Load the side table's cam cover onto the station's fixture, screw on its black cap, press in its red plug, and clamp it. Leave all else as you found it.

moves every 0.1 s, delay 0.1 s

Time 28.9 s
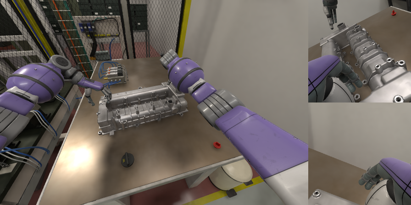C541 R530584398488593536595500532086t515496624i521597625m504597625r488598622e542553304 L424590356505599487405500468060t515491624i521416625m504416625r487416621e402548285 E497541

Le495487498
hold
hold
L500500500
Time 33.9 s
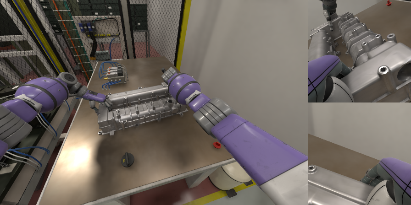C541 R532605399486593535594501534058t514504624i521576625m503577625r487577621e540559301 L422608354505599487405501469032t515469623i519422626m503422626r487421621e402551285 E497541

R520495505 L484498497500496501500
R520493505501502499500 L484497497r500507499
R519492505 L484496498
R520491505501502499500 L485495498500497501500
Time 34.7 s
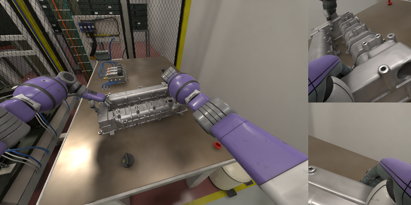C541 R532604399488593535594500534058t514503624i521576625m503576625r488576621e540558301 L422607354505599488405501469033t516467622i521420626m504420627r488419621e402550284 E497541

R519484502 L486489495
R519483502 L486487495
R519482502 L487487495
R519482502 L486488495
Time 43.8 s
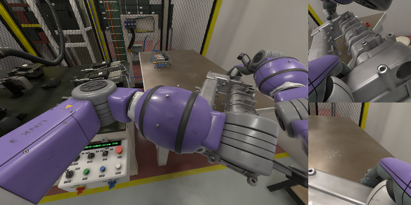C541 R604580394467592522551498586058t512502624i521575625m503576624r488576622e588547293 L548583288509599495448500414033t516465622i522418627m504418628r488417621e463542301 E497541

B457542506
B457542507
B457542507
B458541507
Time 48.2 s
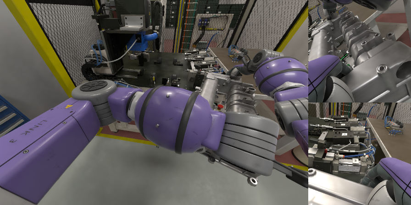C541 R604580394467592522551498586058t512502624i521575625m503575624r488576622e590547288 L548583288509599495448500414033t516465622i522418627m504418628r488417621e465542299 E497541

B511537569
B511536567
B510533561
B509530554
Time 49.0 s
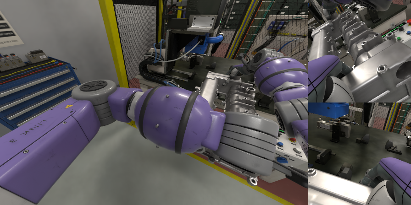C541 R604579394467592522551498586058t512502624i521575625m504575624r488576622e588547289 L548583288509599495448500414033t516465622i522418627m504418628r488417621e463542299 E497541

hold
hold
hold
hold
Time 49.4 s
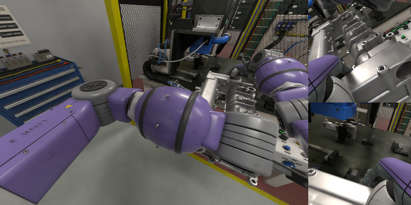C541 R604580394467592522551498586058t512502624i521575625m504575624r488576622e586547291 L548583288509599495448500414033t516465622i522418627m504418628r488417621e461542299 E497541

hold
hold
hold
hold
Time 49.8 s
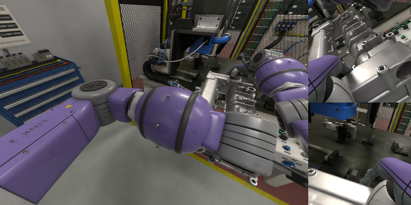C541 R604580394467592522551498586058t512502624i521575625m504575624r488576622e586547291 L548583288509599495448500414033t516465622i522418627m504418628r488417621e461542299 E497541

R499498497500500500500 L499499497500500500500 E499500
E486494
Rr500494499 E458483
Rr500492498 L499488495r500507499 E424470
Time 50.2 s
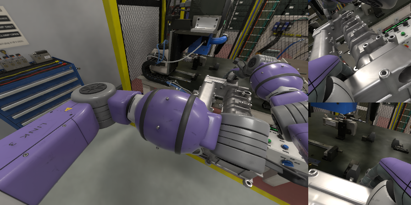C540 R599584396467592520549499587058t512504624i521577625m503577625r488578622e585550292 L547586290508599494451498413033t516469623i522422627m504421628r488420622e459543298 E496540

R500482500 L499488494 E398460
Rt503524489i499485496m501485498r500494499 E389457
R499497498t502513495i499485495m501486498r500496500 Lm501524491r500507498 E400461
Rt502513495i499483494m500488498r500496500 Lt502482491i498519493m500515495r500506499 E431473
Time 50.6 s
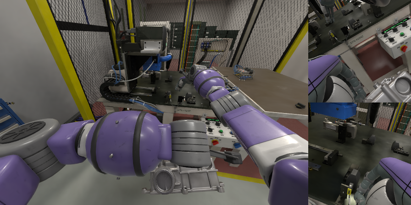C531 R524584423461592506510498599000t517552614i520558622m504561622r488568620e552551322 L519588304511599497489498401000t517448615i522443622m504440622r488426621e435547277 E473531

Rt503515492i500481493m500492499r500496500 Lm500507499r500505500
Rt503516490i501480492m500493499r500496500 Lt503485491
Rt504516489i501479492m500493499r500496499 Lt504483489i504521491m501506499r500504500
Rt503517488i499479491m500494498r500496499 Lt504482488m501507499r500505499
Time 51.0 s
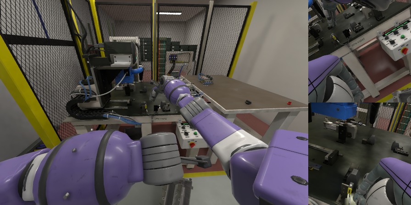C527 R489585425461592498492498600000t517553616i522557623m504552621r488563620e534552331 L505589306511599501507500400000t515448616i516443623m504446621r488431621e427548265 E462527

Rt503518487m500495498 Lt504483487m501507498
Ri498479490m501495498r500498500 Lt504482486i503521491m500507497r500504500
Rt503518486r500498500 Lt504482486
R503502495501497500500t501509494i500488497m500504502r500505502 L492503498500502500500t502492495i502513496m500498501r500496501
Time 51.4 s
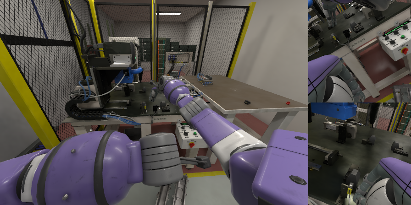C527 R489585425460592498492498600000t516553615i520557624m505549621r488560620e533552331 L504589306511599501507500400000t516449615i519444624m504449621r488436620e427548266 E462527

R506507487502494499500t499482506i503515505m499521506r500522504 L481508494501504501500t499519507i502483506m500478506r499482503
R509512480502491497500t497448509i503537503m499543506r500534502 L471514490501505501500t498553509i502463504m499457506r500474503
R511514474503488497500t497439506i502542500m500545502r500529500 L464517488500507501500t498560506i502454499m500456502r500471500
R513517471503486497500t499456501i500531497r500519499 L459519486500508501500t499542499r500479498e458506469
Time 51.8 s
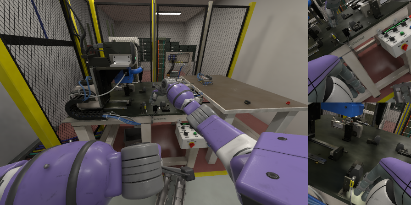C527 R491589419463593497482496598045t514521625i522582629m504580628r488587623e541559329 L496593303510599501501501400049t515482625i521418629m504419628r488415624e419550261 E462527

R513518470503485496500m500514498r500511499 L457520486500508501500t500517498i500486497m500488498e458504464
R513519469502485496500t503495500i499504499 L456521486500508501500t502504499i499497499m500496499e460504460
R514519469502485497500t501500500 L455521486500508502500t501500501e463503456
R515521468503484496500 L454522485500509502500e466502453
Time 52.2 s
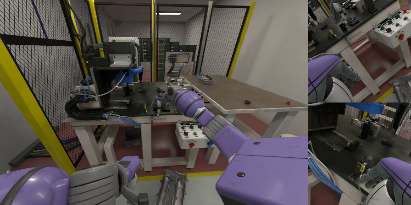C527 R497597406470595495462493592096t515490623i522602625m504601625r488602622e556567323 L477602297508600500489501401096t515510623i521398626m504399625r488399621e402552246 E462527

R514518469503485496500t499501500i499500500 L456521485501509501500t499499501i500499500e470499453
R514521468502485496500 L455522485500509501500t500498500
R514519469502485497500i500499500 L455521486500508501500
R514519469503485497500t500501500 L455521486500508502500
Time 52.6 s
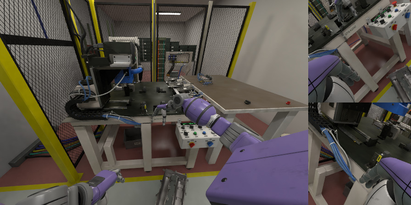C527 R503606392477597493442492581096t515491624i521602625m504601625r488602622e569570316 L458611291506600500476501403096t515509624i521398625m504399625r488399621e389552226 E462527

R514520469503485496500t500501501i500499500 L455522485500508502500t500498501i500501500
R514520469503485496500 L456521486500509501500
R514520469502485496500 L456521486500508501500e493487471
R514521468502485496500e521489487 L454521486501508501500e494484475
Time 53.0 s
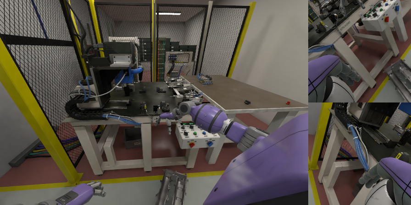C527 R510614379484599494425492566094t515492624i521601625m504601625r488602622e580569310 L440621285505600500464501407093t515507625i521399625m504399625r488399621e383550209 E462527

R514520469503485496500e520487488 L455521486501509502500
R514520469503485496500 L455522485500509502500
R514520469503485496500 L455521486500508502500e499494488
R514521468502485496500 L454522486500508502500e500509482
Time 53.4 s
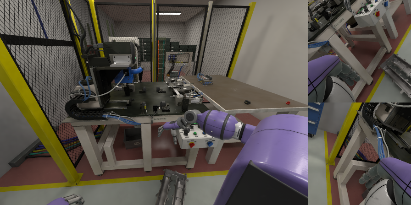C527 R516623366491600496412494548094t515492624i521601625m504601625r488602622e589564304 L420630279502600500453501412093t515507625i521399625m504399625r488399621e381544201 E462527

R513520469502485496500 L457521485500509501500
R512518471502487496500 L461520486500509501500
R511515475502489497500 L465516489501508501500
R509513481502491497500 L472514491500506501500
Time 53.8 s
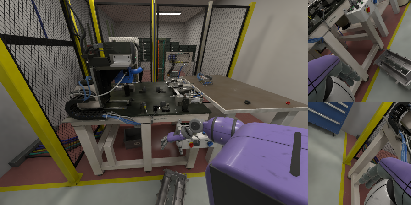C527 R521631353497600499404498529094t515492624i521601625m504601625r488602622e594561300 L403638273501600500443501418093t515507625i521399625m504399625r488399621e382550193 E462527

R507510485501493498500 L479510493500504501500
R505506491501495499500 L487506496500503501500
R502502496500498499500
R500500499
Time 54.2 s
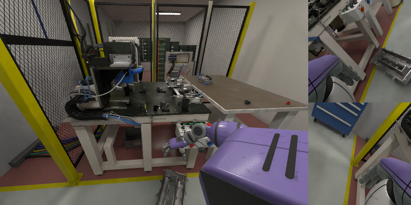C527 R524635348500600501402499520094t515492624i521601625m504601625r488602622e597561296 L395642270500600500438501421093t515507625i521399625m504399625r488399621e383554191 E462527

L500500501
hold
L500500500
hold
R500500501
hold
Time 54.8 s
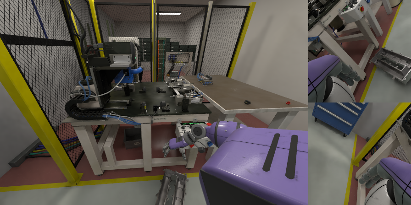C527 R524635348500600501402500520094t515492624i521601625m504601625r488602622e597560297 L395642270500600500438500421093t515507625i521399625m504399625r488399621e383554192 E462527

hold
hold
E497512
E491538
E484572
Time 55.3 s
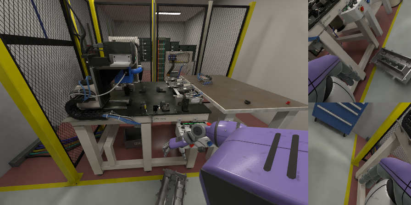C527 R524635348500600501402500520094t515492624i521601625m504601625r488602622e596560297 L395642270500600500438500421093t515507625i521399625m504399625r488399621e383554191 E462528

E478599
E476612
E478604
E484576
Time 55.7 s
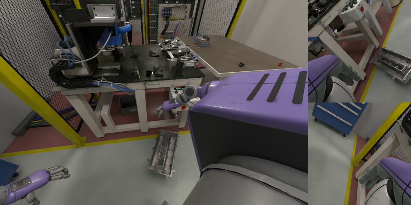C548 R514627353500600501401500512094t515492624i521601625m504601625r488602622e591553308 L392634266500600500445500417093t515507625i521399625m504399625r488399621e386547186 E457548

hold
hold
hold
hold
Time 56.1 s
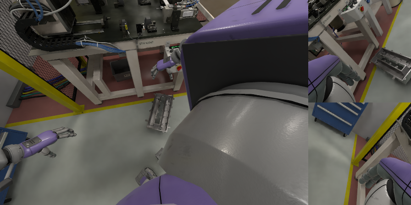C562 R508622358500600501400500507094t515492624i521601625m504601625r488602622e586548317 L390630264500600500449500414093t515507625i521399625m504399625r488399621e388542184 E454563

hold
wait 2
R506508493500499500500t500505500i500495500m500494500r500495500 L501506498500498500500i500501500r500502500
R513516485t500511500i500489500m500489500r500489500 L502513496500497500500t500492502i500505501m500503500
R518523477500498500500t500506501i500498500m500499500r500494500 L503520493500496500500t500499500i500502500m500502500r500501500
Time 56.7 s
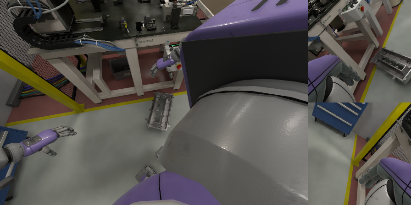C563 R508623357500600501400500506091t515494625i521599626m504600625r488601622e587548316 L390630264500600500450500413093t515507625i521399625m504399625r488399621e389542184 E454563

R520525474500498500500t501519501i500490501m500495500r500495500 L503522492500496500500t500494501i500504501m500502500
R523529471500498500500t500501500i500497500m500496500 L503524491500495500500t500484501i500509501m500505500e503508500
R524530470500498500500t500498499i500498499m500495500r500497500 L503525492500495501500t500501500i499500500m500501500
R524531470499497500500t500494499i500503499m500499500 L504525492500495501500t500507498i500495499m500499500
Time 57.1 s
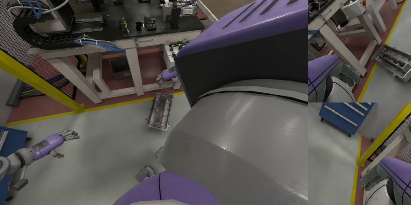C563 R517634347500600501400500504066t515509626i521588626m504592625r488592622e592553307 L391640261500600500456500410079t515498626i521406627m504402625r488400621e390546184 E454563

R523531470499497500500t501518499i500491500m500494499 L505526491500495500500m500497500
R523530469500498500500t500499499i500499500m500499500 L503525491500495500500
R523529471500498500500t500504500i500496500m500498500 L503524492500495500500
R522527473t499491499i500505499m500503500e504509479 L503523493500495500500t500501500
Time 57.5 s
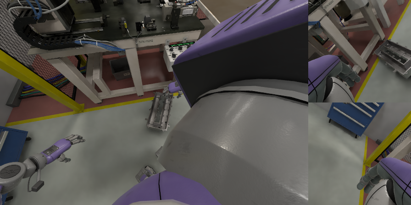C563 R526647334500600500400500500058t516513625i521585626m504587625r488591622e596558296 L393651257500600500462500407089t515504624i521401626m504401625r488400621e391552184 E454563

R518522478500498500500i500503500m500502500 L503519494500496500500
R514518482 L502515495500497500500
R510514486500499500500t500498500 L502511496500498500500
R506508492 L501506498
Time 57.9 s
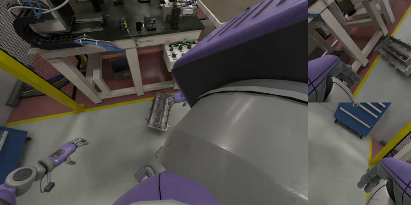C563 R534657324499600500400499497070t515504624i521590625m504590625r488591622e597562287 L394659255500600500468500405090t515506624i521401626m504401625r488400621e394557183 E454563

hold
hold
hold
B500498500
B498492500
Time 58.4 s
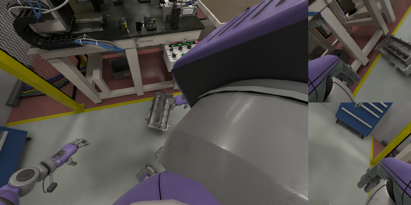C563 R536659322499600500400499497071t515504624i521590626m504590625r488591622e597563285 L394660254500600500469500405090t515505624i521401626m504401625r488400621e394558183 E454563

B496483501
B495475502
B494470502
B494471502
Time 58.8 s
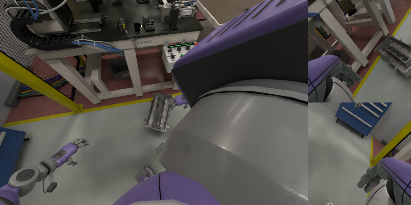C563 R536659322500600500400500497071t515504624i521590626m504590625r488591622e597563285 L394660254500600500469500405090t515505624i521401626m504401625r488400621e395558183 E454563

B494474501
B496480501
B498489501
hold
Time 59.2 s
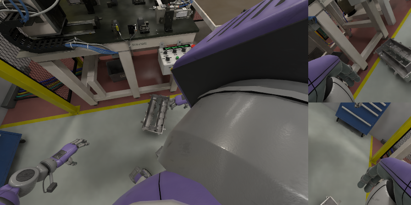C563 R536659322499600500400499497071t515504624i521590626m504590625r488591622e597563285 L394660254500600500469500405090t515505624i521401626m504401625r488400621e394558183 E454563

L498501499 B500500500
B499499500
B499497500
B499496500
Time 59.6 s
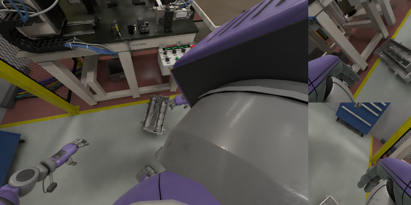C563 R536659322500600500400500497071t515504624i521590626m504590625r488591622e598563285 L394660254500600500469500405090t515505624i521401626m504401625r488400621e395558183 E454563

B499495500
B499494500
B499493501
B498492501
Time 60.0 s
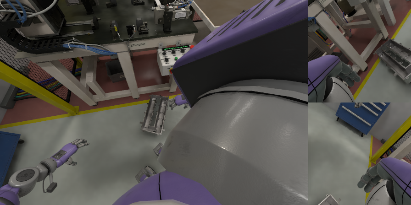C563 R536659322500600500400500497071t515504624i521590626m504590625r488591622e597563285 L394660254500600500469500405090t515505624i521401626m504401625r488400621e395558183 E454563

B498491501
B498491500
B498490500
B498490500
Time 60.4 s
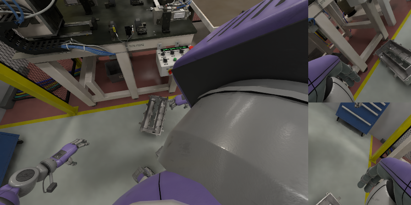C563 R536659322499600500400499497071t515504624i521590626m504590625r488591622e597563285 L394660254500600500469500405090t515505624i521401626m504401625r488400621e394558183 E454563

B498490501
B498490501
B497489501
B497489500
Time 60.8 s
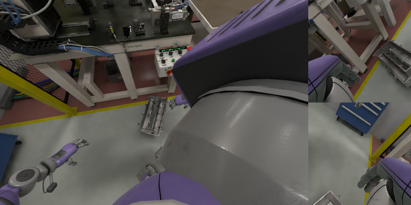C563 R536659322499600500400499497071t515504624i521590626m504590625r488591622e597563285 L394660254500600500469500405090t515505624i521401626m504401625r488400621e394558183 E454563

B498489500
B498489501
B498490501
B498490501
